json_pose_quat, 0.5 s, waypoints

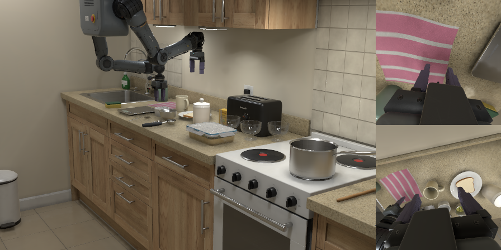R 571 -77 1165, 0 0 -100, 0 -100 0, 94. L 440 164 963, 0 0 -100, -99 -15 0, 42. Base. Camera -1093 -2532 1519, 53 82 -23, 84 -54 0
{"right": {"position": [0.571, -0.077, 1.165], "rotation": [0.000, 1.000, 0.000, 0.000], "gripper": 0.094}, "left": {"position": [0.440, 0.164, 0.963], "rotation": [0.001, -0.758, 0.652, 0.001], "gripper": 0.042}, "base": [0.000, 0.000, 0.000]}

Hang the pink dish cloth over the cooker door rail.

{"left": {"position": [0.439, 0.163, 0.923], "rotation": [0.001, -0.759, 0.651, 0.000]}}
